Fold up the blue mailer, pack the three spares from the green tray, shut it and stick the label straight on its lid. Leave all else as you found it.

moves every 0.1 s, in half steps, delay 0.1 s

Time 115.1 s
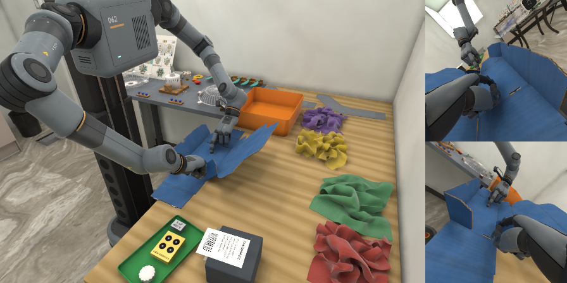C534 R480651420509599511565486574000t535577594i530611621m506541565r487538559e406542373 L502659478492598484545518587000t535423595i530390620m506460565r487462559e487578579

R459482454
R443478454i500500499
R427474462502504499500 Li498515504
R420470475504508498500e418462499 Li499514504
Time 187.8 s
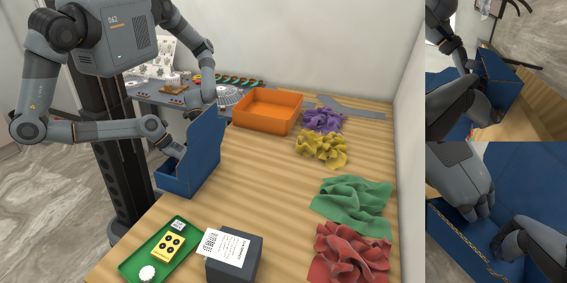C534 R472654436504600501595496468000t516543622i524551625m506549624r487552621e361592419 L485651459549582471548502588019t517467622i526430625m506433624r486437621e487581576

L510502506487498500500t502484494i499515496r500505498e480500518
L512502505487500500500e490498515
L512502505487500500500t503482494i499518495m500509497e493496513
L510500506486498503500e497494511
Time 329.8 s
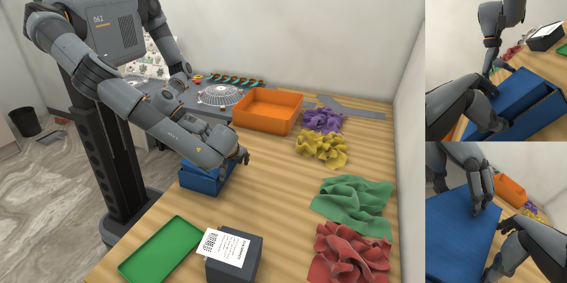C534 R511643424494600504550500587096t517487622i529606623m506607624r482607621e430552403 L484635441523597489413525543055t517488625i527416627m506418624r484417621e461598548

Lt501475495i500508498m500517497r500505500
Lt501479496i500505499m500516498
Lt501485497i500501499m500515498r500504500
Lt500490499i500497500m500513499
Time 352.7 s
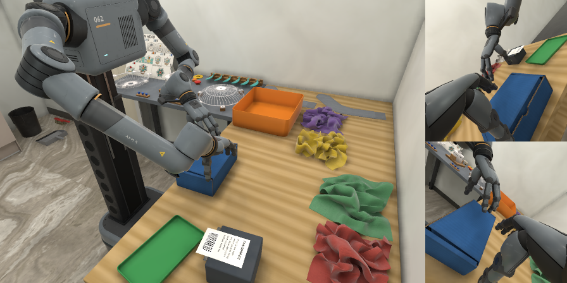C534 R498627411512598514545482588096t517487622i529606623m506607624r482607621e409542386 L483627450514596477445527579096t517513622i529398625m506393625r482393621e469590571

R453492480510494481500 L504496520489532488500
R453492489510494481500 L504496520490532490500
R454494495511496483500 L503496521488534491500
R456496508511496483500 L503496521487534489500
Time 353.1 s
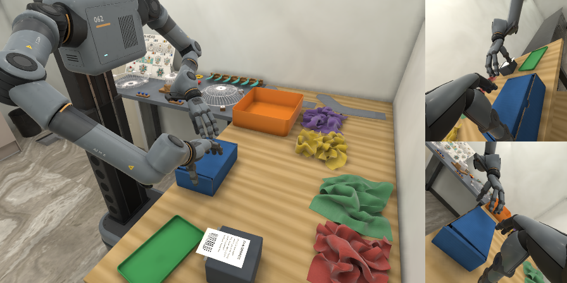C534 R488625407525594522538470587096t517487622i529606623m506607624r482607621e395543382 L484625454516592465469538587096t517513622i529398625m506393625r482393621e472582582

R459498520513496482500 L504496520489532488500
R458500527513496482500 L504496520489532488500
R459500529511494483500 L504496520487532489500
R460498531511494483500 L504498520488534491500
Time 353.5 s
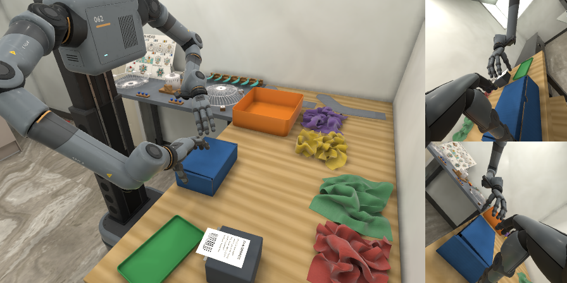C534 R479624411537588531530457585096t517487622i529606623m506607624r482607621e384546381 L485624459514587453495548588096t517513622i529398625m506393625r482393621e473576589

R461498533510496481500 L503496519490534490500
R462502530510496481500 L503496519489532488500
R465504528511496483500 L504496520487532489500
R467508527510496485500 L504496520487534489500
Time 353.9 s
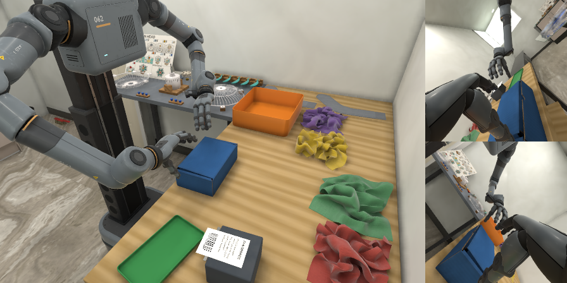C534 R471623418547579539520447583096t517487622i529606623m506607624r482607621e375548381 L485623463508581442521555581096t517513622i529398625m506393625r482393621e474572593

R473510526508496489500 L505496518489534488500
R482522521505496493500 L505498518490532490500
R492530514503498494500 L504506516491528491500
R499538510 L499524507493520492500
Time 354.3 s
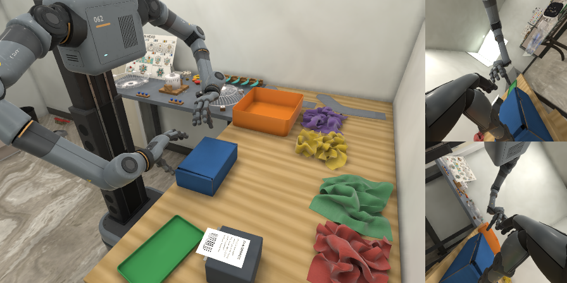C534 R465626423553572545513441580096t517487622i529606623m506607624r482607621e371552383 L486622467500575434544559567096t517513622i529398625m506393625r482393621e477569592

R500538509 L496544500497512495500
R500540509 L494560494499506498500
R502538508500500500500 L493562492
R503524505 L494540494
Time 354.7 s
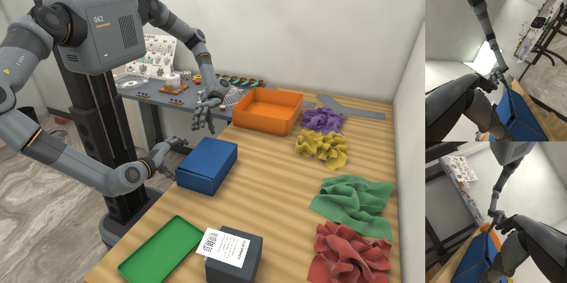C534 R465634425554571545512440579096t517487622i529606623m506607624r482607621e373558385 L485631467496573431554560560096t517513622i529398625m506393625r482393621e477573588

R501508502 L499514498
hold
hold
hold
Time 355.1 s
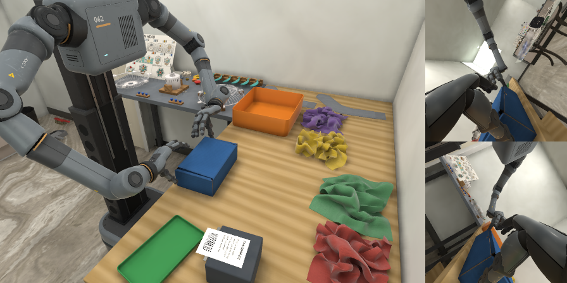C534 R466637426554571545512440579096t517487622i529606623m506607624r482607621e374560386 L484636466496572431554560560096t517513622i529398625m506393625r482393621e476576586

L500500500
hold
hold
R500498500
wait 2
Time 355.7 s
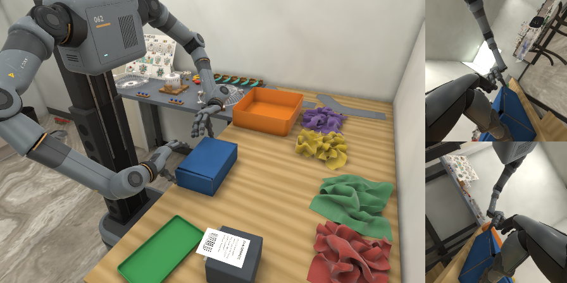C534 R466637426554571545512440579096t517487622i529606623m506607624r482607621e374560386 L484636466496573431554560560096t517513622i529398625m506393625r482393621e476576586

hold
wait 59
R501502511 L491508496497502499500
R503506521500502500500 L481514490495502496500
R504504520 L482510487497502495500
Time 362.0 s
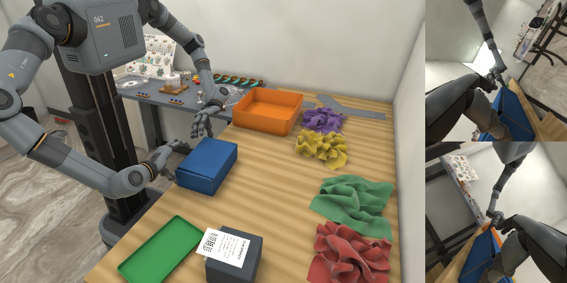C534 R466637427554571545512440579096t517487622i529606623m506607624r482607621e374560386 L483637466496572430554560559096t517513622i529398625m506393625r482393621e476577586

R503500514 L490502490
R502500508 L496500493
hold
L500500500
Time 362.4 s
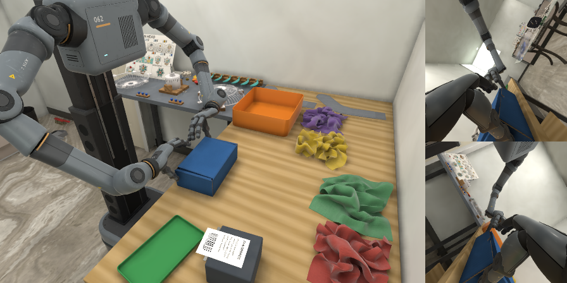C534 R467638430554571545513440579096t517487622i529606623m506607624r482607621e374561386 L481638464497571430556559558096t517513622i529398625m506393625r482393621e475579584

hold
hold
hold
Rt500501500
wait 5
Rt500502500
hold
Rt501503500
Rt501503501
Rt501504501
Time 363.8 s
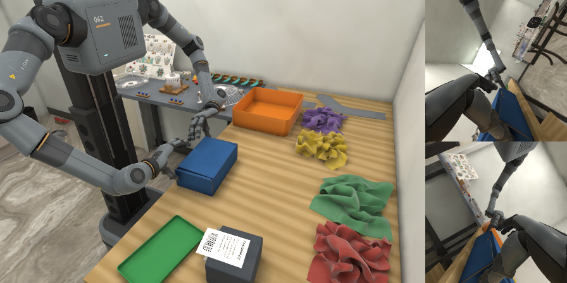C534 R467638430554571545513440579096t517489621i529606623m506607624r482607621e374561386 L481638464497571430556559558096t517513622i529398625m506393625r482393621e475579584

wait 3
Rt499502501
hold
Lt499498501
hold
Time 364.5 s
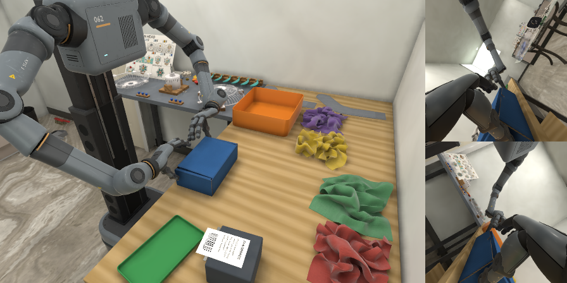C534 R466638430554571545513440579096t518490622i529606623m506607624r482607621e374561386 L481638464497571430556559558096t517514622i529398625m506393625r482393621e475579584

Rt499502500
hold
Lt500498501
hold
L499500498
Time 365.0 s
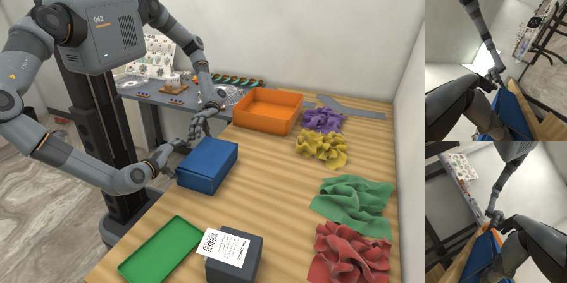C534 R467638430554571545513440579096t517491622i529606623m506607624r482607621e374561386 L481638464497571430556559558096t516514621i529398625m506393625r482393621e475579584

R502500504e505496497 L497500495
R503500505 L495500491t501497501
R503498505 L494500489
L495500491t501495502
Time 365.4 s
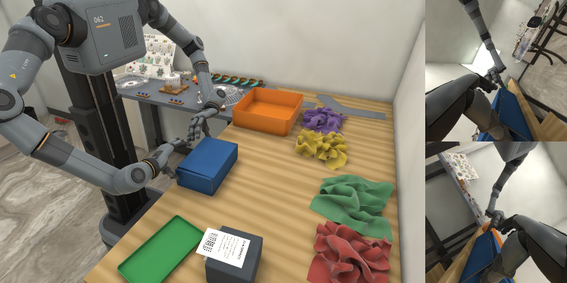C534 R467638430554571545513440579096t517490622i529606623m506607624r482607621e375561386 L481638463497571430556559558096t516516621i529398625m506393625r482393621e475579584

Rt500503501 Lt501493503
Lt501492503
Rt501504501 Lt501491503
R502500504t501504501
L497500495t501491503
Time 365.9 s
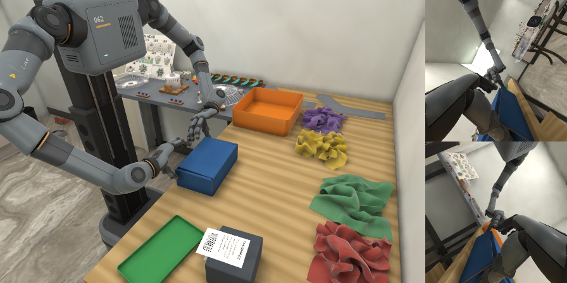C534 R467638430554571544513441580096t517488622i529606623m506607624r482607621e375560386 L481638462497572430556559558096t516516621i529398625m506393625r482393621e475579584

Lt502490503
hold
Lt502489504
hold
Lt501488504
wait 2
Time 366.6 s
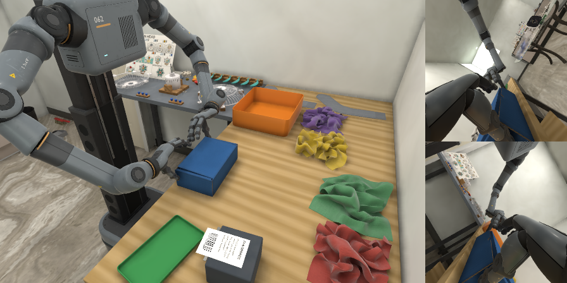C534 R467638430554572544513441580096t517489622i529606623m506607624r482607621e374560386 L481638462498572431556559559096t517515621i529398625m506393625r482393621e475579584

Lt501488504
hold
Lt501487504
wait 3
Lt501487503
hold
hold
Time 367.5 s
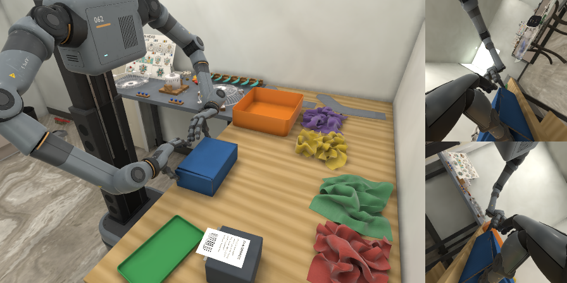C534 R467638430554572544513441580096t517488622i529606623m506607624r482607621e374560386 L481638462498572431556558559096t517513622i529398625m506393625r482393621e475579584

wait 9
Lt500489504
hold
hold
hold
R506492506505498504500 L500490491499502507500
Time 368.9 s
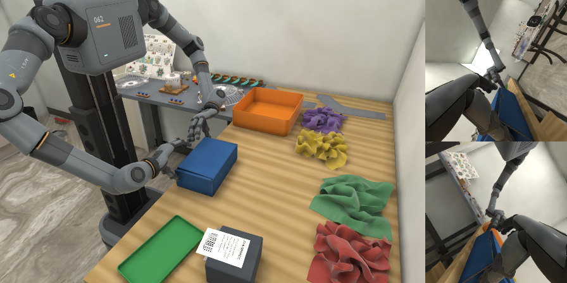C534 R467638430554572544513441580096t517488622i529606623m506607624r482607621e374560385 L481638462497572431556559559096t517513622i529398625m506393625r482393621e475579584

R512484505508498511500 L505482488502500512500
R521474500511498517500 L514472483506500519500
R526468497514500522500 L520466482509500525500
R531464494516500525500t500505501 L525462479510500526500
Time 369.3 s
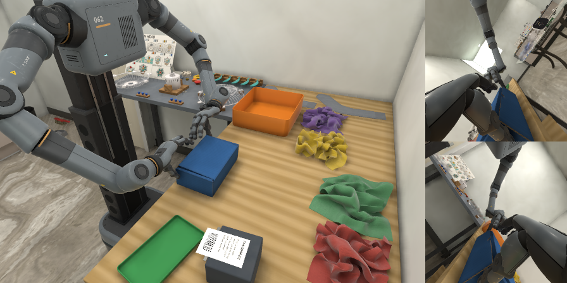C534 R469634429547575547519439577096t518487621i529606623m506607624r482607621e377558385 L483634461490575434550561562096t517514621i529398625m506393625r482393621e479577582

R534466491517498527500 L527462478509500529500
R535466490519498526500 L529464477510500531500t501488503
R538468491517500527500 L532466476511500533500
R540470490518500529500t499505501 L534468475511500533500t501489503
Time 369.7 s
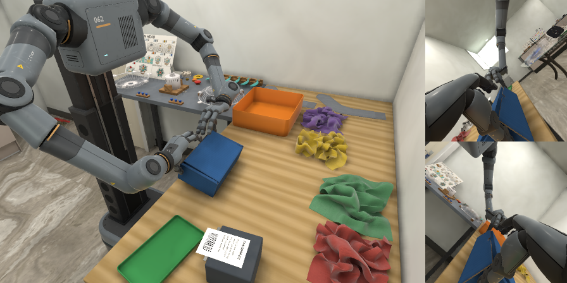C534 R475627426531577555533437570096t518487621i529606623m506607624r482607621e384555383 L489628458474577442536563568096t516515621i529398625m506393625r482393621e487571577

R540474490518498529500 L534470475512500530500t501489503
R540478490516498525500 L532474476511500528500t501490503
R538480491515500524500 L530478477508500527500
R532486492513500520500 L528484480506500524500t501491502
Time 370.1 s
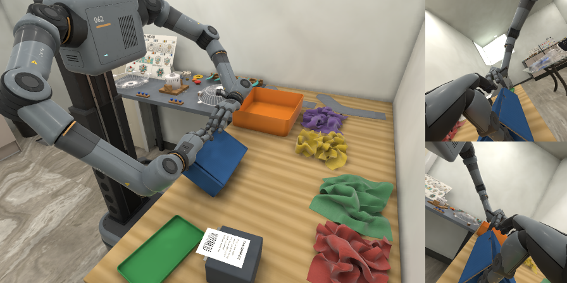C534 R483622422515576563546438564096t517487621i529606623m506607624r482607621e395553384 L496622454458576450523562575096t516516621i529398625m506393625r482393621e494566569

R527490495511500517500 L522486481506500519500
R521492497509500513500t499505501 L515490485506498515500t501491502
R516492500508500510500 L509492488501498511500
R509496504 L501496490499500507500
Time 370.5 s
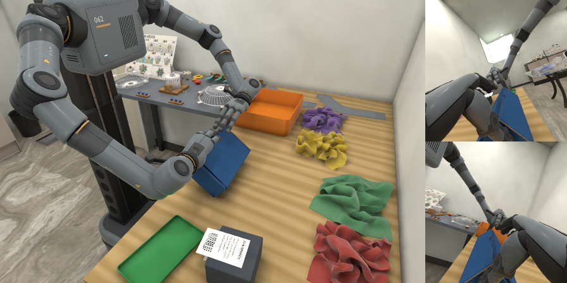C534 R487620420506573568553440560096t517486621i529606623m506607624r482607621e402554386 L501620452449573455516559579096t517514621i529398625m506393625r482393621e497564563

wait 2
R502500508
hold
Lt501494501
Rt500506501
hold
Lt501494502
hold
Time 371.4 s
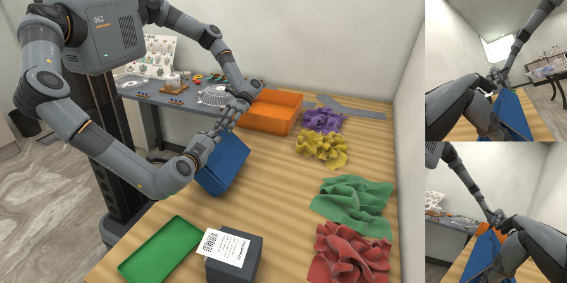C534 R488619419505573568554441560096t516487621i529606623m506607624r482607621e404554387 L502620452448573456515559579096t517514621i529397625m506393625r482393621e497564562

hold
Rt501506501 Lt501492502
hold
hold
hold
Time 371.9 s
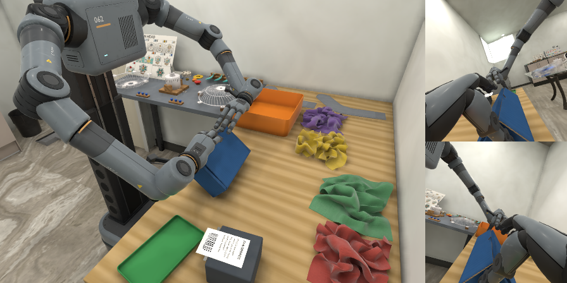C534 R488619420505573568554441560096t517488621i529606623m506607624r482607621e404554387 L502620452448573456515559579096t517515621i529397625m506393625r482393621e497564562

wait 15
Rt500506501
hold
hold
hold
hold
hold
Rt499505502
hold
hold
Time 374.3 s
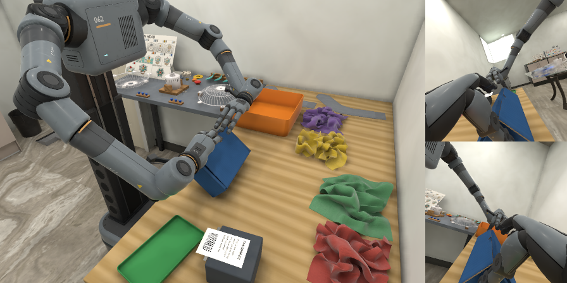C534 R488619420505573568554441560096t517485620i529606623m506607624r482607621e404554387 L502620452448573456515559579096t517514621i529396624m506393625r482393621e497564562

Lt501494501
Rt500509502
hold
Lt501494502
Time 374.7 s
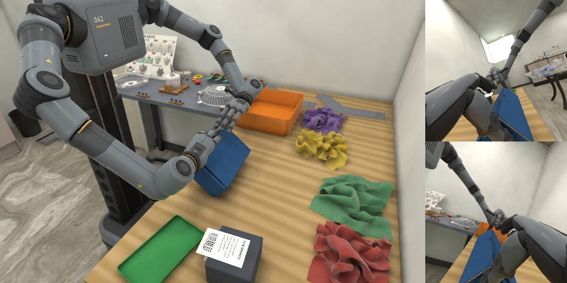C534 R488619420505573568554441559096t517485621i529606623m506607624r482607621e404554387 L502620452448573455515559579096t517513621i529396624m506393625r482393621e497564562

hold
Rt499506501
Lt501492502
Lt501492502
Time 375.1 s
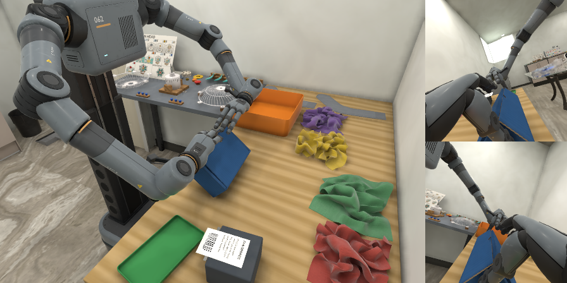C534 R488619420505573568554441559096t516487621i529606623m506607624r482607621e404554387 L502620451448573455515559579096t517516620i529396624m506393625r482393621e497564561

R504500507504500500500t500505501 L497496495
R513496500508500507500 L509492491501500511500
R524494494510500515500 L520490487505498518500
R531496490512500518500 L529492482507498521500
R530496493512500518500 L528492480507498521500t500494501
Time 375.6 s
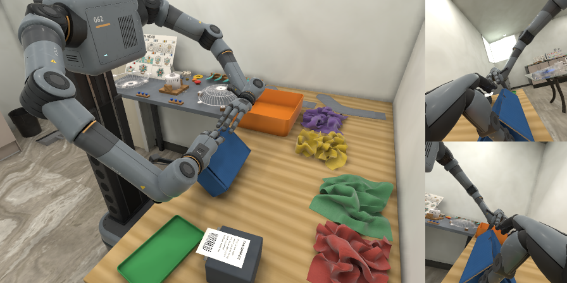C534 R490619418500571571558442558096t516487621i529606623m506607624r482607621e407555389 L504619451444571457512558581096t517514621i529396624m506393625r482393621e498564559

R520498498508502511500 L515494485503500514500
L501498493500500504500
R489502513498500492500 L483500502496500493500
R477504520494500481500 L470502507490498482500
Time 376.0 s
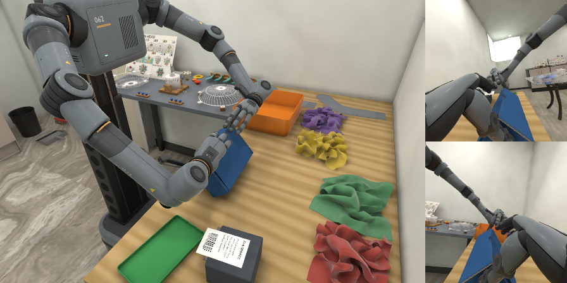C534 R494618416494567574563445554096t517487621i529606623m506607624r482607621e413558393 L508618449437567461507555583096t517513621i529396624m506393625r482393621e499564553

R467508523489500472500 L461508512484500475500
R462512526487500468500e443484472 L458512514484500470500
R462516526486500466500 L458516514483500468500
R465518524485500465500 L458520514482500467500
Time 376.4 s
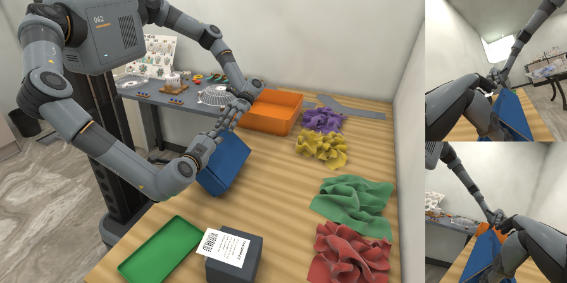C534 R487620420506573568553440560096t517487621i529606623m506607624r482607621e403554387 L502620452449573455516560578096t517513621i529396624m506393625r482393621e497564562

R465524524485500465500 L459524513482502467500
R468526524485500465500 L462526514483502468500
R470530523487500464500 L464530513483500468500
R470532521487500464500 L466534512482500467500
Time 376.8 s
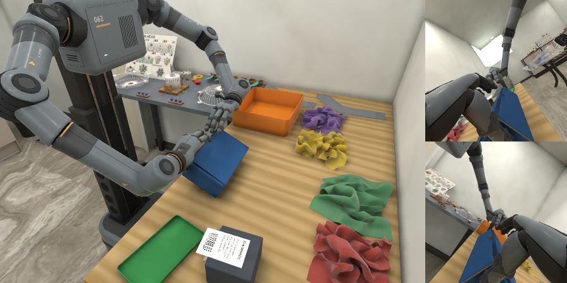C534 R480625423525577558538437568096t517487621i529606623m506607624r482607621e392554384 L495625456468577445532563571096t517513621i529396624m506393625r482393621e491568572

R474534519486498466500 L469534510483502468500
R477534517488498470500 L473534508485502472500
R481532515490500474500 L476532506487502475500
R484528516492500477500 L478530505488502477500
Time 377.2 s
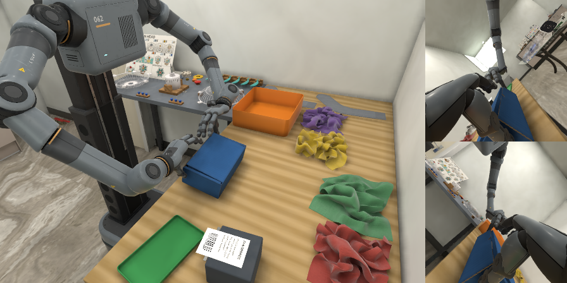C534 R475632426543575550522438575096t517488621i529606623m506607624r482607621e383558385 L489632458486576436547562563096t517513621i529396624m506393625r482393621e484574578

R487524514492498481500 L480524504489502483500
R490518510494498485500 L486518503492502489500
R491510505 L493510504
R495504498 L501504506496500497500
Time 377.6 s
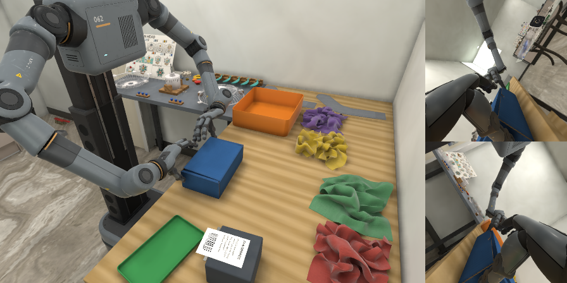C534 R472637427553572545514441579096t517488621i529606623m506607624r482607621e379561386 L486637460496572431555559559096t517512621i529396624m506393625r482393621e478578580

R495502491 L507500512t500496501
R493500488 L510500522
R489500481t500501501 L513500527t500499501
R487500475t500497500 L512500526t500503500
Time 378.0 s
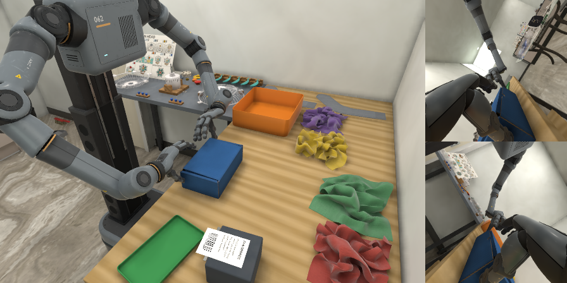C534 R471638426554571545513440579096t517491622i529606623m506607624r482607621e378562386 L487638462497571430556560558096t517509622i529396624m506393625r482393621e477578582

R491500484t500496500 L509498516t500504500
hold
Rt501498500 Lt500502500
hold
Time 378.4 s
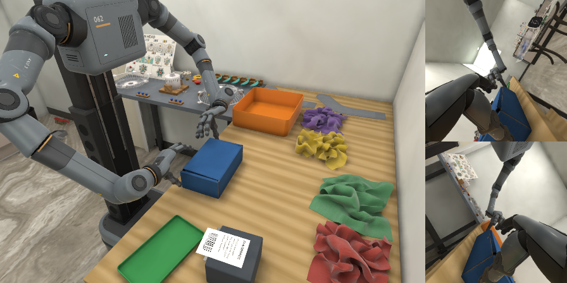C534 R469638422554571545513440579096t516488622i529606623m506607624r482607621e377561386 L489638466497571430556560558096t517512622i529396624m506393625r482393621e477577584

R499494498 L499500498502500499500
R496466493 L502498495508498502500
R494438485499502498500t500502501i499493502m500496501r500497500 L505494493514496504500
R494434476502506499500t500508501i499487501m500491500r501492500e473450483 L508492489516496505500
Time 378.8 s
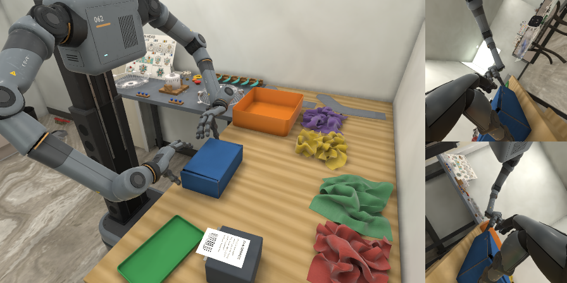C534 R469633421554571545513440579096t517487622i529606623m506607624r482607621e376559385 L490638465496574433554558561096t517513622i529396624m506393625r482393621e478576583

R494446472504510500500t500511502i499485501m500488500r501489500 L506494490519496506500
R498466462507520501500t500514501i499489500m500489500r501489499 L508492489519496506500
R499484457509528500500i499489500m500488500r501489500 L508492489519496506500
R499494453511532499500i499488500m500488500r501489500 L508494489518496504500
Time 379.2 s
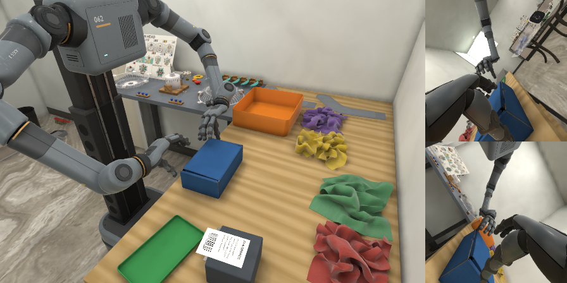C534 R468623414559570541522438575077t517499624i527590625m506594625r483594621e370550383 L491637463495582444551551570096t517513622i529396624m506393625r482393621e484571581

R501496452511534499500i499489500m500488500r501488500 L508492489516496505500
R503498451510536501500t499502498i499489500m500488500r501489500 L508492489517496507500
R503498451510536501500t499508499i499490500m500488500r501488500 L508492489517496507500
R503498451511536499500t499511500i499494500m500489500r501488500 L508492489518494504500
